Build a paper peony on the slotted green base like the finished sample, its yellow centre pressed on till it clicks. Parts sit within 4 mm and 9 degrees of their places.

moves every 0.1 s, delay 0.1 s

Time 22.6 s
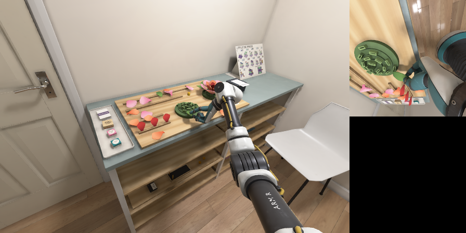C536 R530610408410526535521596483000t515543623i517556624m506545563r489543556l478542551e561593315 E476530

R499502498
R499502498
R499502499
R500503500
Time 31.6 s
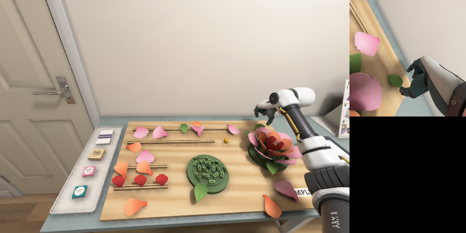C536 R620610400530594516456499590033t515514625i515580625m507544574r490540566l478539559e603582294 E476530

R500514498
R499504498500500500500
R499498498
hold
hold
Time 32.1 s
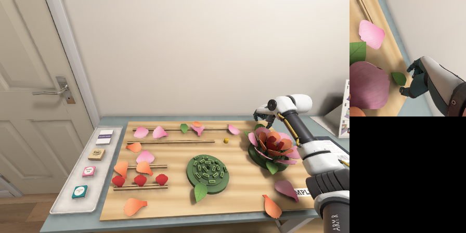C536 R620614400531594516456499590033t515514625i515580625m507544574r490540566l478539559e604583293 E476530

R499499498501500500500
R499501498502500501500
R499505497
R499508497
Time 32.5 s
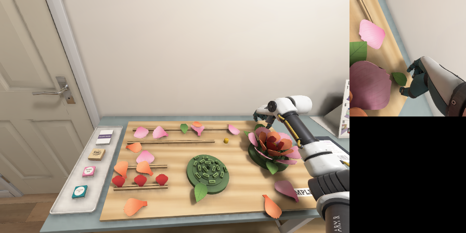C536 R620615400530594518456497590033t515514625i515580625m507544574r490540566l478539559e605583292 E476530

R499509498
R499508499
hold
R500500498
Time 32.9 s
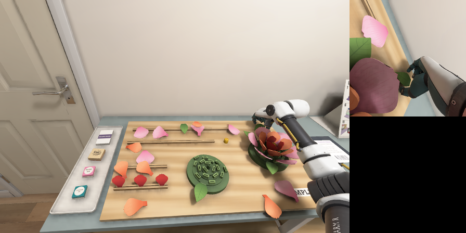C536 R620619400530594518455497589033t515514625i515580625m507544574r490540566l478539559e604585292 E476530

R500498497
Rt500505500i500495500
hold
Rt500505500i500495500
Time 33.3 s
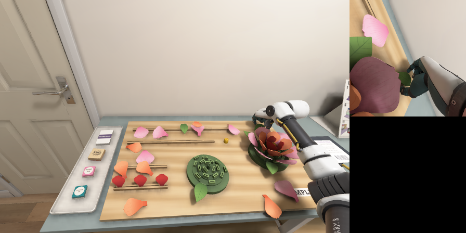C536 R620619400530594518456497590028t515517625i515576625m507544574r490540566l478539559e605585292 E476530

Rt500505500i500495500
Rt500502500i500498500l501500500
Rt500503499i500497499m500500499r500500498l501500499
Rt500503499i500496499m500500498l501501498
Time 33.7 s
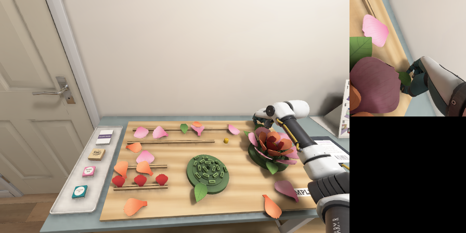C536 R620619400530594518456497590023t515520625i515573625m507544574r490540566l479539559e605585292 E476530

Rm500500497r500500497
Rt500503500
Rl500500499
hold
hold
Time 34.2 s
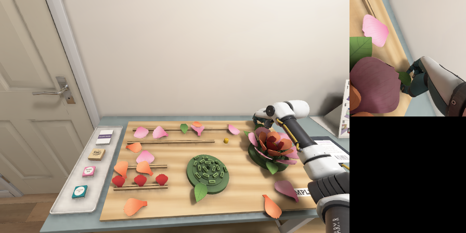C536 R620619400530594518456497590022t515521624i515571625m507544571r490540563l479540557e605585292 E476530

hold
hold
R499494498
R499487498
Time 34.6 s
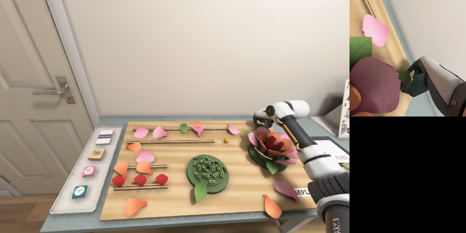C536 R620619400530594518456497590021t515522624i515571625m507544571r490540563l479540557e605584292 E476530

R499476498
R499467498i500498500r500501499
R499460498t500499500i500501501m500499503r500500502l500499503
R500463498t500499500
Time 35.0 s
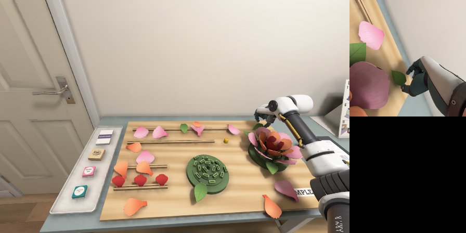C536 R620610400530594518456497590018t515524624i515569625m507544571r490541563l478540557e605581293 E476530

R500478498m500500502l500500502
Rm500501501r500500502
hold
R499492498r500500501
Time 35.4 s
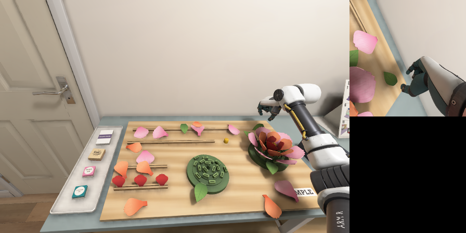C536 R620603400530594518456497590020t515523624i515571626m507543574r490540566l478539559e605579295 E476530

R499474498
R499463497l501500500
R499473497
R499489498
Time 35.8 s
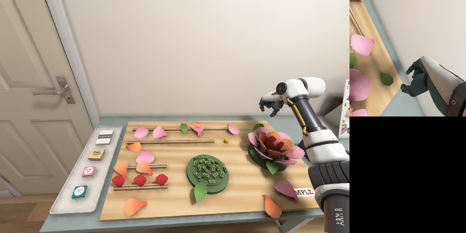C536 R620593400530594518456497590020t515523624i515571626m507544574r490540566l479539559e603577298 E476530

hold
hold
R497511499498502492500t500502500i500497500
R493524500496503485500t500503500i500496499r500500499
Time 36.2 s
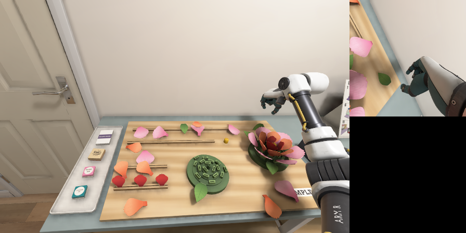C536 R621593400531593518456498590020t515523624i515571626m507544574r490540566l479539559e601578298 E476530

R491535501496503484500i500496499m500500498r500500498l500500499
R494537501497502488500m499500500r500501500l500499500
R498532499498501493500t500501500i500498500m500500499r500500499l500500499
R500523498t500502500i500499500m500500501r500500501l500500501
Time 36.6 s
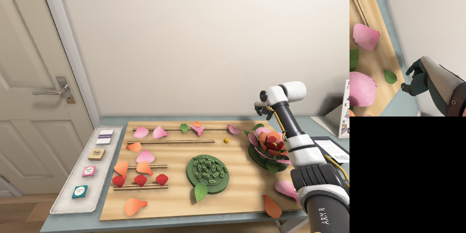C536 R619607400548587511460511591015t515525624i515567625m506544573r490540565l479539559e596588299 E476530

R500511497m500500499r500500499l500500499
Rt500501500i500501500m500500501r500500501l500500501
Rt500499500
Rt500499500
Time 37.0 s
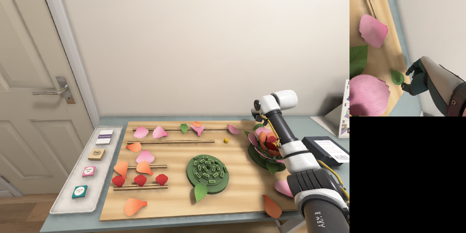C536 R619612400550586511460511591013t515527624i515567625m507544573r490540566l478539559e596589298 E476530

hold
R499499499
R499500499
R499502499
R499505499
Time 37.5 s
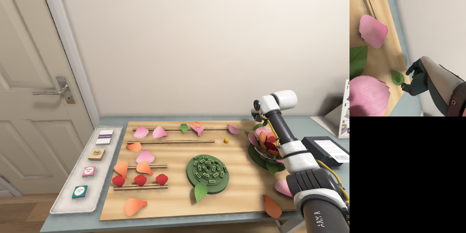C536 R619613400550586511460511591014t515526624i515567625m507544574r490540566l478539560e596590298 E476530

R499508498
R499509498
R499508498
R499507498
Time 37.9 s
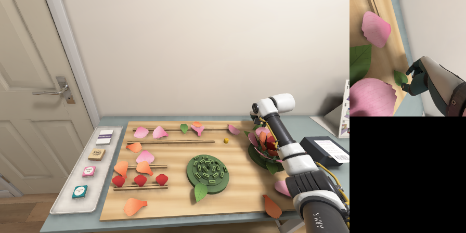C536 R619617400550586511460511591014t515526624i515567625m507544574r490540566l478539560e596591297 E476530

R499505498
R499504499
R500502499
hold
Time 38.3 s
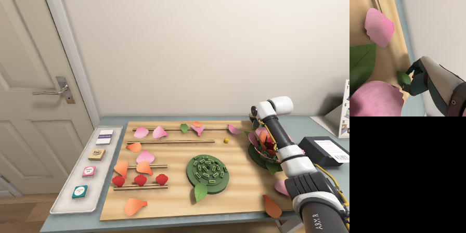C536 R619620401549586511460511591014t515526624i515567625m507544574r490540566l478539560e595592297 E476530

R500498498
Rt500505500i500497500
hold
R499497498t500505500i500497500
Rt500504500i500497500
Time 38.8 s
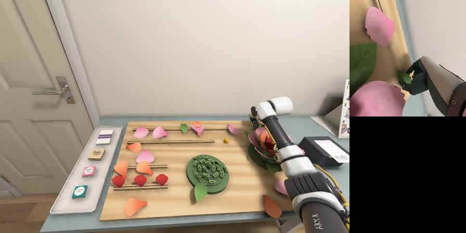C536 R619620400550586511460511591009t515530624i516565625m507544574r490540566l478539560e595592297 E476530

Rt500504500i500497500
Rt500504500i500497500
Rt500504500i500497500
Rt499500500i500496500
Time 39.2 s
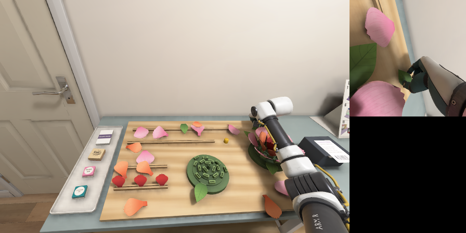C536 R619620400550586511460511591003t515534624i516561625m507544574r490540566l478539560e596592297 E476530

Rt500499500
Ri500496500
Ri500496500
Ri500496500
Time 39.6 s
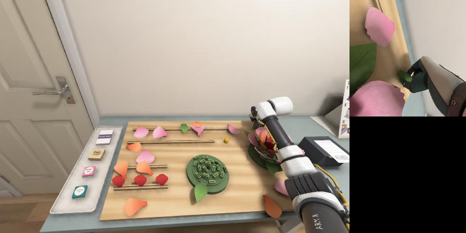C536 R619620400550586511460511591001t515534624i516557625m507544574r490540566l478539560e595592297 E476530

Ri500496500
Ri501496500
Rt501507498i501495498r500500499l501500499
Rt501514496i502489495m500500497r500500497l501500497
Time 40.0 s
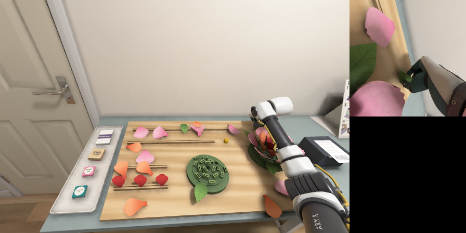C536 R619620400550586511460511591000t515534624i517552626m507544574r490540566l478539560e595592297 E476530

Rt502519494i503485493
Rt502516494m500500497r500500497l501500497
Rt502515495m500500497r500500497
R499497499m500500497r500500497l501501498
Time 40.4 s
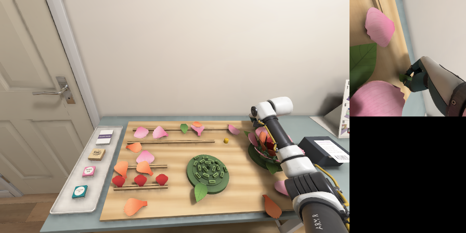C536 R619620400550586511460511591000t514540623i522549624m507544570r490540562l479539556e595592297 E476530

R499496499t504513496m500500497r500500497l500500498
R499495498t504513495i497486493m500500497r500500497l500500498
R500494498
R500493498t505513495i497486493m500500497r500501498l500501498
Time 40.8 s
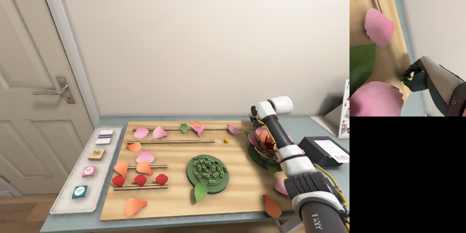C536 R619619400550586511460511591000t514541623i523548624m507544566r490540559l479539553e596592297 E476530

R499493498
R499493498t508512496m500501498
R499493498t511513496i500488495r499501499l500501499
R500488499
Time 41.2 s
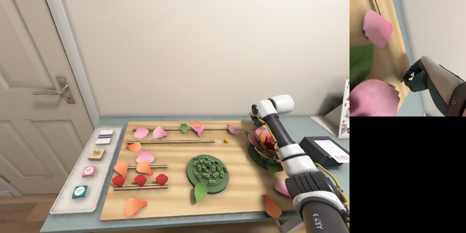C536 R619617400550586511460511591000t511541623i519548624m507544564r490541557l479540552e596591297 E476530

R499482498
R496473495t511512495i499486492m500500499r500501499
R492467492
R488461488t512513495i500487494r500502499l500501500
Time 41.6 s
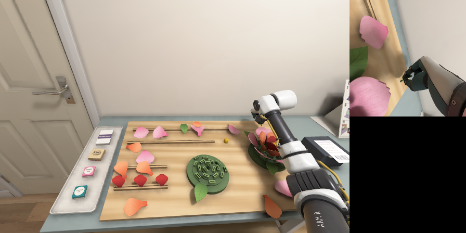C536 R618609400549586511460511591000t511540623i518549624m507545563r490542556l478541551e597588298 E476530

R485460486t513516494i502491496
R485465486
R488472488
R492483492i501489495
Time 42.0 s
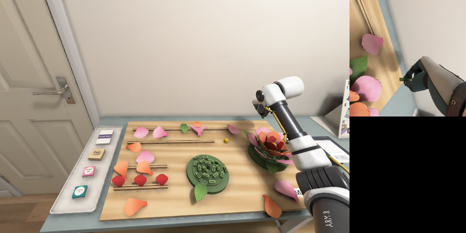C536 R612595395550586511460511591000t512540623i518549624m507545562r490543556l478542551e601584297 E476530

R497492496
hold
hold
hold
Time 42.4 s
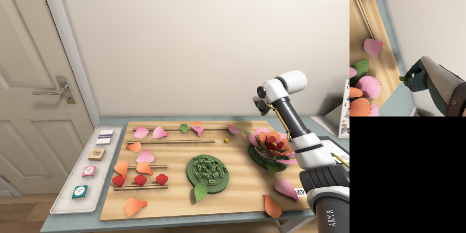C536 R611593394549586511460511591000t512540623i517549624m507545562r490543556l478542551e601583297 E476530

R496495499500505506500t511512496i502491497
R493491500501510512500t510511496i501493497
R491489502501514517500t509509497i501493497
R490488502500516519500t508508497
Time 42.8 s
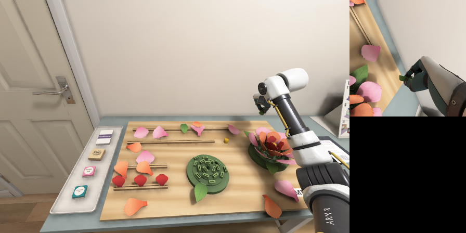C536 R609591395538592507470505595000t512539623i517550625m507545562r490543556l478542551e598583300 E476530

R489487503499517521500t508508498i501494498
R488486503499518521500t508508498
R489486503499518521500t507507498i501495498
R489487503498518520500i501493497
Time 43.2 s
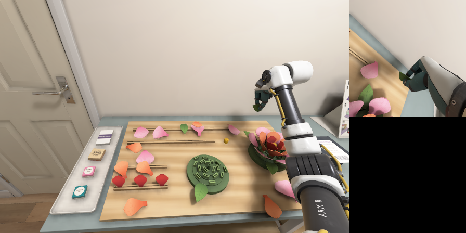C536 R603586396509600499493502600000t516539624i517551625m507545562r490543556l478542551e593581306 E476530

R490488503498516518500
R491490503498513515500t503507498
R495492501499508509500t502507498
Ri501494498
